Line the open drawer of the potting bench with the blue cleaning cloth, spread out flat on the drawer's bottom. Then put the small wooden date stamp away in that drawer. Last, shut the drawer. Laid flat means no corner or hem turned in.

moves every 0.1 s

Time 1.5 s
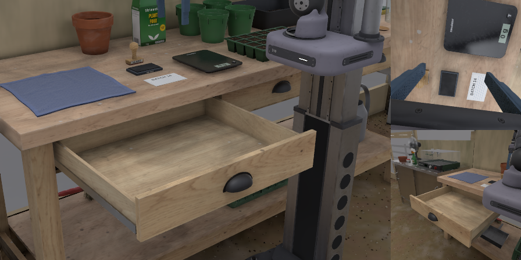C524 R484607716501600500562499422128e548516679

hold
R496502494500502501500
R490504485500506503500
R484506474499510505500
R478509465499514507500
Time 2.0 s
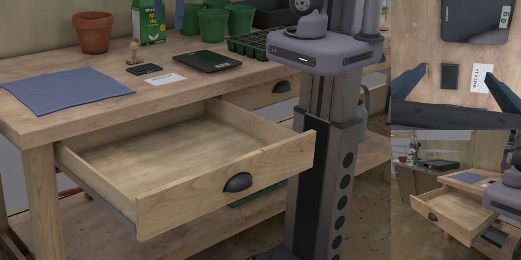C524 R479609707495600500553502415128e548515677

R474510460499516509500
R473510458499516509497
R474511458499516509500
R473511458499517509500
R473510458499517509500
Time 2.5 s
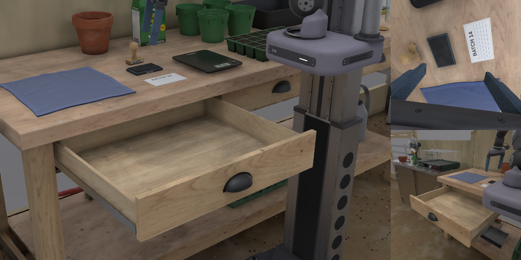C524 R464615684479598503522508403125e547514667

R473510459499517509500
R474511459499517509500
R474510459498516509497
R474510459498516509500
R474510459499517509500
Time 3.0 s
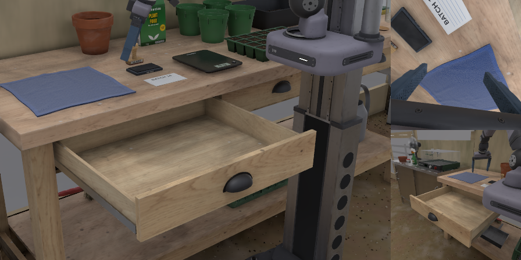C524 R449621662465593511489508401122e541517657

R474510459499517509500
R474510459498517509500
R475510461498517509500
R476510462499516509500
R480508468499513508500
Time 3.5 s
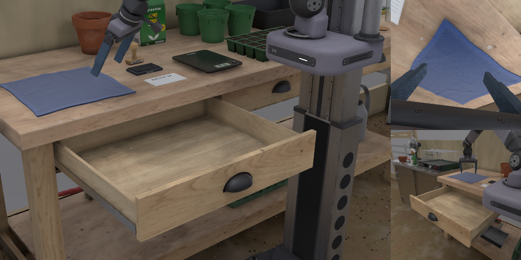C524 R435626640456587523459503409122e532527643

R486506477499510506500
R492503487499506504500
hold
R499500499
hold
hold
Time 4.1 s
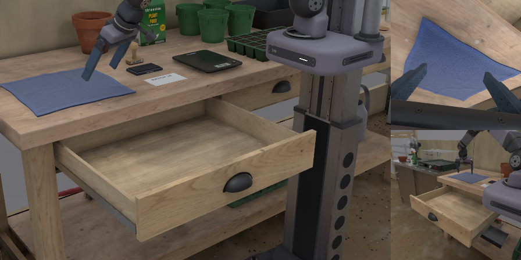C524 R432627635453585525452500412122e529532638

R498506501500501500500
R494515501
R491523501
R489528501500501500500
R489526502
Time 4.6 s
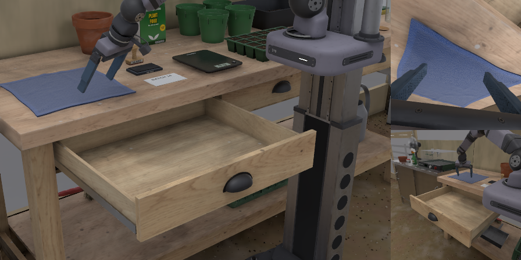C524 R428638636454585526450500413122e525539637

R491522502500501500500
R494515501
R498509500
R500504499
R501503500
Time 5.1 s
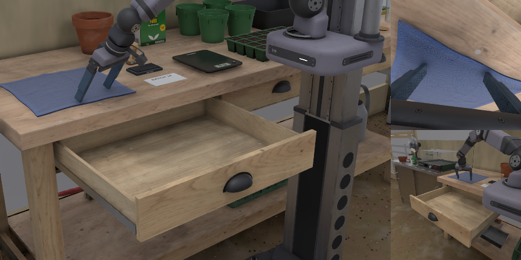C524 R426644636454585527450500414122e521546637

R500503500
R500503500500500500497
R500503500
R500504500
hold
hold
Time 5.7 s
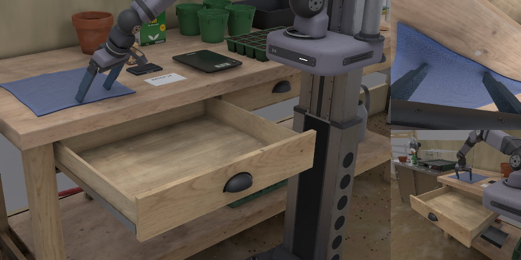C524 R426645636454585527450500413119e521546636

R500504500500500499490
R501504500500500499490
R502504500500500499490
R502504499500500500490
R503504499500500500490
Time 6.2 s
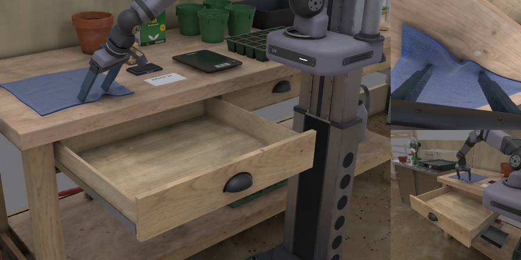C524 R426645636454584527450500413099e521546636

R503505499500500499490
R503505499499500499490
R503504499499500499490
R503505499500500499490
R503505498500500499490
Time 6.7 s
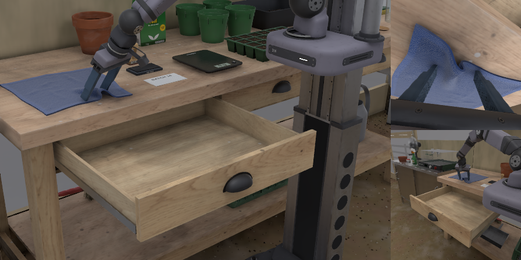C524 R427645635454584527450500413079e522545636

R503504498500500499490
R503505499500500499490
R503505499499500499490
R503505499499500499490
R503505499500500499490
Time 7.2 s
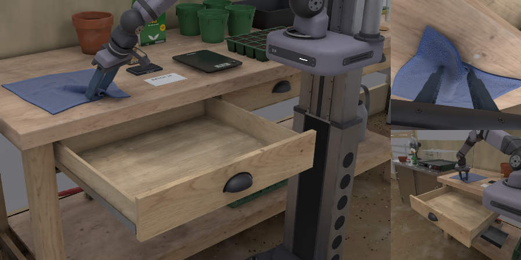C524 R427645635453585526450499413050e522545636

R503505499500500499490
R504505499500500499490
R503505499500500499490
R502505499500500499490
R501505500500500499490
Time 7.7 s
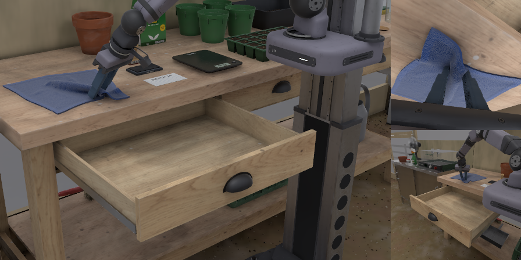C524 R428645634453584526450499413030e522544636

R502505500500500499490
R502505500500500498490
R501505500500500498490
R501505501500501499494
R501505500500501499494
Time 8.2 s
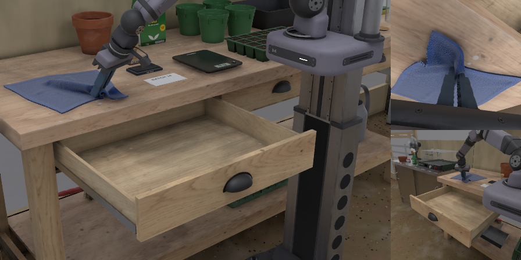C524 R428645634454585526450500413007e522544636

R501505500500500499500
hold
R501504497
R502500487499500498500
R504497473498500497500
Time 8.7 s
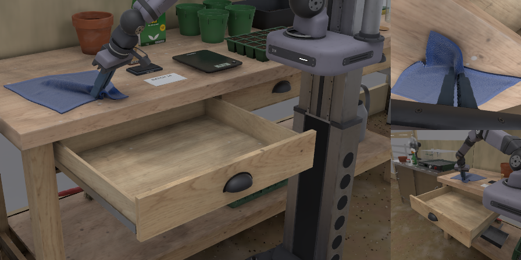C524 R428645632455585526450500413007e522545635

R505494460498500498500
R505491452498500499500
R505491448498500500500
R505493448498501501500
R507494448497501502500
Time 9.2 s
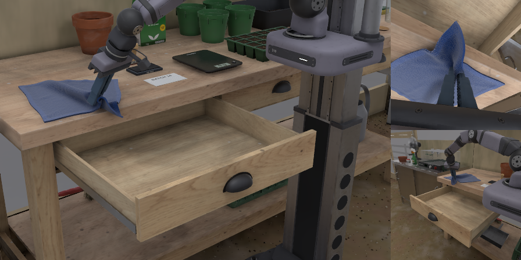C524 R431641607456587524449498414006e525551624

R510497449497501501500
R515505451495500498500
R521513453493498496500
R526519457492498495500
R531521461492498494500
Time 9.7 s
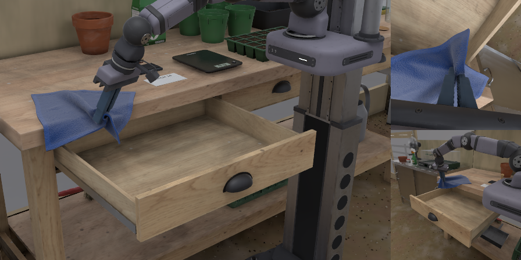C524 R441645580460590515449491414006e528559613

R537522470494497494500
R542521481495497493500
R547518495497497492500
R550516505499497492500
R552515509500497492500
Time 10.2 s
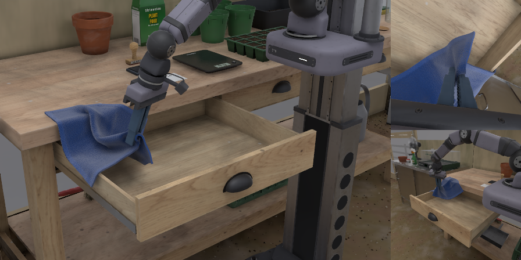C524 R465656572472596506453492412006e534549611

R552515510500497492500
R551516509500497492500
R551516509500497492500
R551516509500497492500
R543519505500498492500
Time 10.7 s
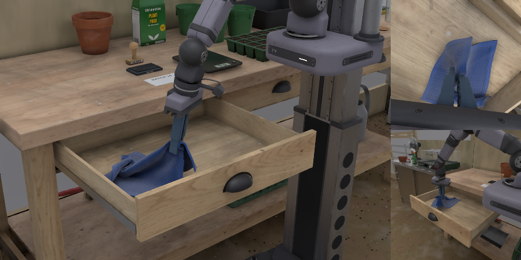C524 R493664577485599505457498410006e541539611

R518525494500501494500
R494531483499503495500
R482533479499504496500
R481530481499504498500
R485523484499503499500
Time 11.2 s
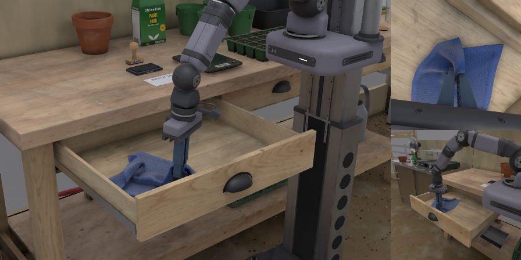C524 R493680569493600505452501412006e536556606

R489516488499502499500
R494508494
R498503498499501500500
hold
hold
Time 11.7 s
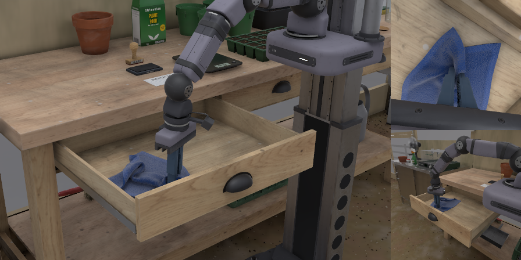C524 R490684566495600504450501413006e534564605

R499500500500500500524
R499499500500500500540
R500499501500500500536
R501496501500499500500
R501486500500496499500
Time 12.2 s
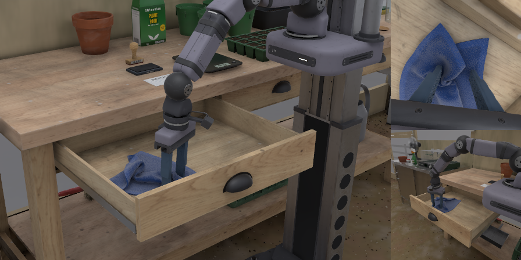C524 R489683566495600504451501413060e535563605

R501476501500491498505
R499472509500484497500
R497475519501477495508
R494484527501474493500
R492494532501472493509
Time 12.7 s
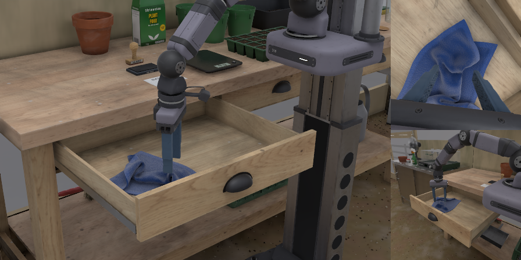C524 R488671573501600504483504402073e533553610

R492500535501471493500
R492501536501471493508
R493504533501471494500
R495510528501471494500
R498522521501472494500
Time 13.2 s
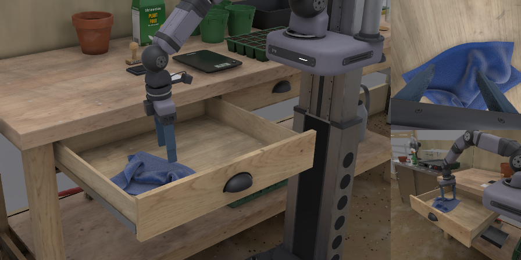C524 R485672592511599508537503407090e527554618

R500532514501474494500
R501531508501479495500
R502524504501485497500
R501513501500493499500
R500504500500498500500
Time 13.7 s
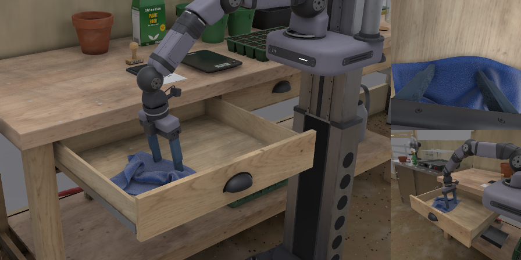C524 R485685596516598513566500425090e524567618

hold
hold
R501502500
R505502505
R513502513500500500500
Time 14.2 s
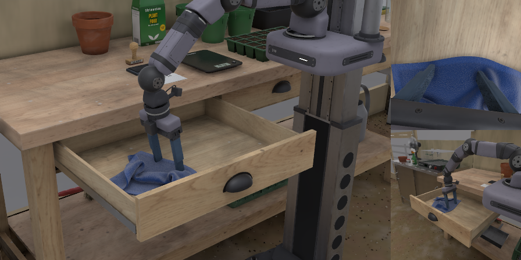C524 R486685597515598513567500426090e524566618

R519501521
R523501525
R524502526500499500500
R524501526
R525501527501499499500
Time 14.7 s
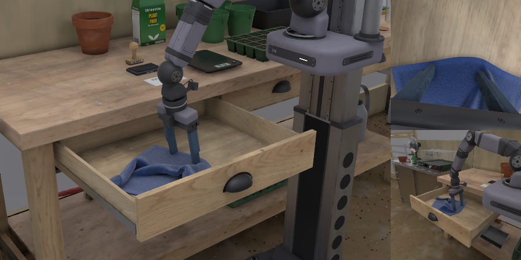C524 R498685610514598513568500427090e525553621

R524501527
R524501526
R524501526501499499500
R524501526
R524501526
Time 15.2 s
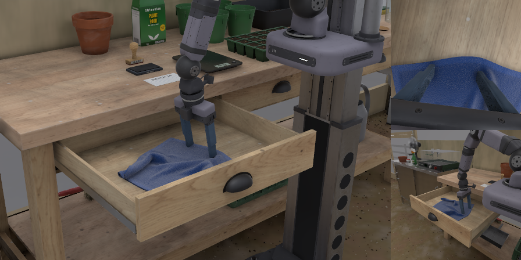C524 R510685624515598514570500428090e526545626

R523501525501500500500
R520501522
R514501514
R507501506500500499500
R503501502
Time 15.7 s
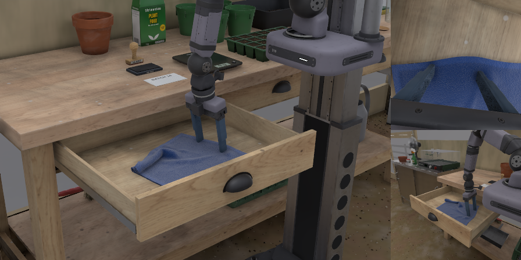C524 R517685631515598514570500429090e526542630

hold
R500500500500500500500
R500494500500502501500
R499484499500506503500
R494474497500510507497
R488467494499513510495
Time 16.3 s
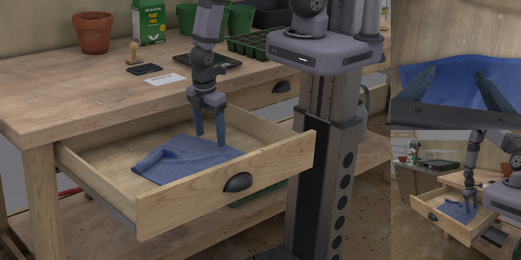C524 R516679631510599513564503423087e530535631

R481471493499516512500
R475483493499520514496
R472494492498520514500
R472499492498518513500
R472499493498518512496
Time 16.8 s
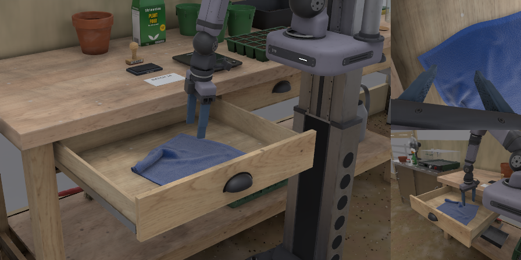C524 R503670627489599510533513406081e535529631

R473499493498518512500
R473499493499517512500
R472500493499518513495
R471501494498519514500
R471503495498520515500
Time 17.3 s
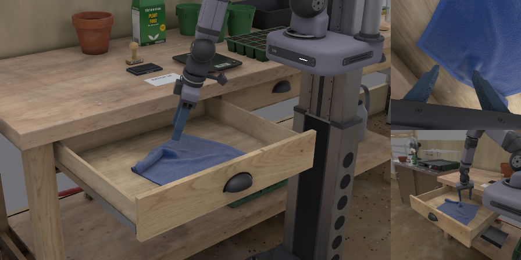C524 R488670623470594515496514401072e534533627

R472509497498521516500
R476516499498522516500
R482523502498521515500
R487526505498519514500
R492523505498514511500
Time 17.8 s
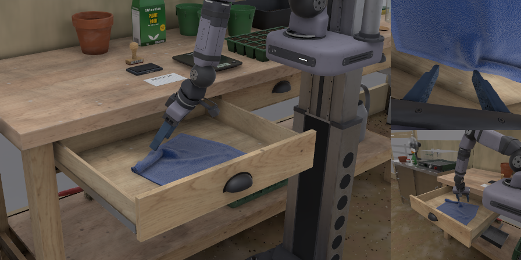C524 R476680624453584528456505410072e529548618

R496516504499509508500
R498507502499505504500
R500502501500501501497
R500502501
R500502501500500499500
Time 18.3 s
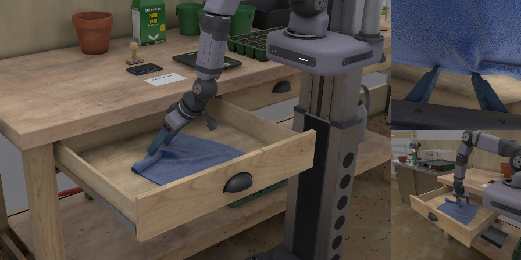C524 R475684625449580531449500414069e529554615

hold
hold
hold
R500501501500501500500
R498501503500504500500
R495502506500507499500
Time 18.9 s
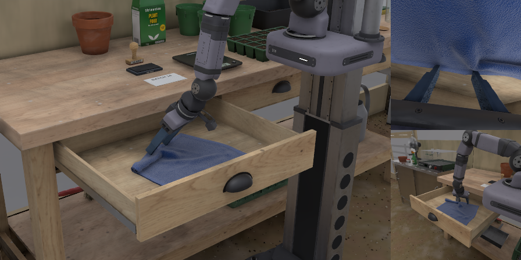C524 R474684625450580533445500417069e528554615

R493502509500510499500
R492501510500513499500
R491501511500515499500
R490502511499515500500
R491502510499514500500
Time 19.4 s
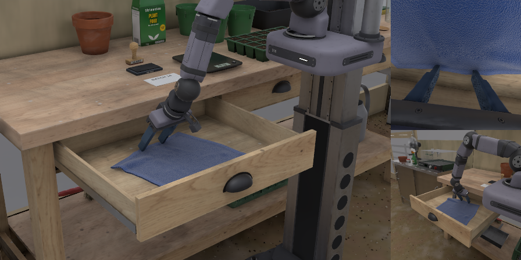C524 R469684631460581544426500433069e526558617

R492502509500512499500
R494502507500509499500
R496501505500506500500
R498501503500503500500
hold
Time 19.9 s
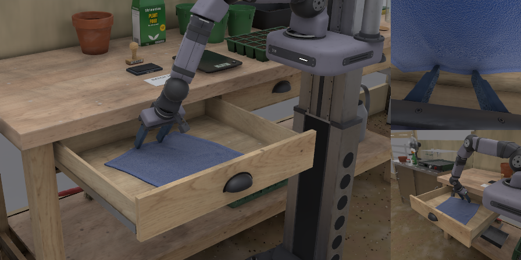C524 R467684633467581548418500443069e524561619

hold
R504491496499499499500
R508480490498498498500
R512468484498497498500
R515460481498496497500
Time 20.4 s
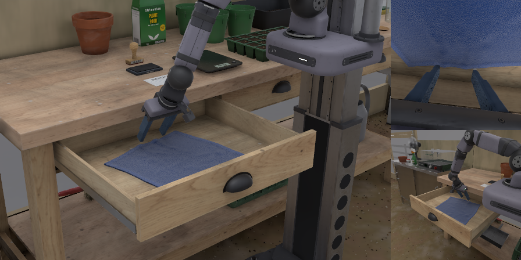C524 R471674628467583545420501440069e527552618

R516456479498496496500
R517456479498496496500
R517456479498496496500
R517455480498496496500
R516454482497496496500
